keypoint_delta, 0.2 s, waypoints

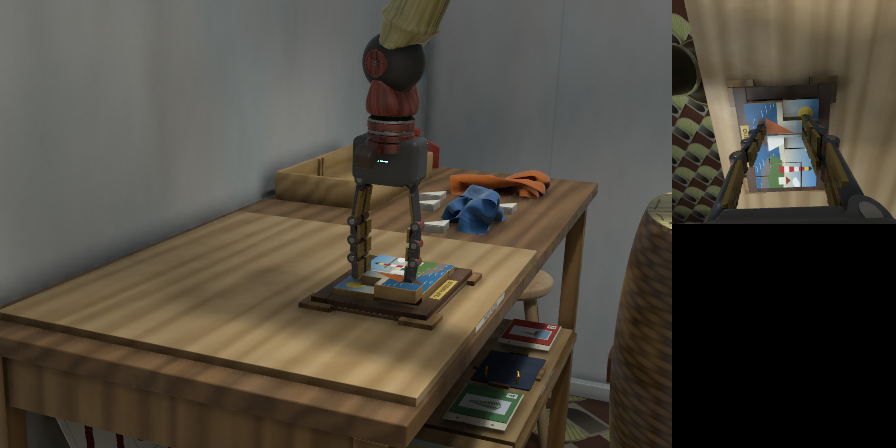R 78 361 1186, 0 100 1, -92 0 40, 58. Base. Camera 1226, 1 25 97, 100 -2 0

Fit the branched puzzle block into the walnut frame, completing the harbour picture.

R501505500487500505511500494 B500500500
